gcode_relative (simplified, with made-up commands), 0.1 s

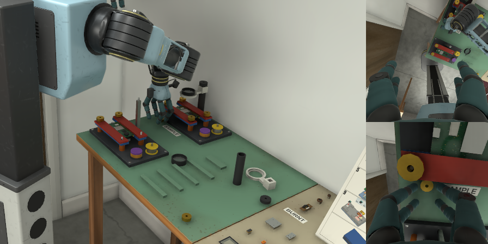R 533 -43 24, 0 0 -100, -26 -96 0, 33, tips 18 -25 131, 19 24 131, -19 25 131, -19 -25 131. L 398 108 438, 0 0 -100, 0 -100 0, 112, tips 19 66 131, 19 -66 131, -19 -66 131, -19 66 131. Base. Camera -737 -825 759, 79 42 -45, 50 -86 8

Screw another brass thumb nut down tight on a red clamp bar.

T1 G91 G1 X-0.4 Y0.1 Z-0.9 A0.0 B0.0 C0.0 S32.9
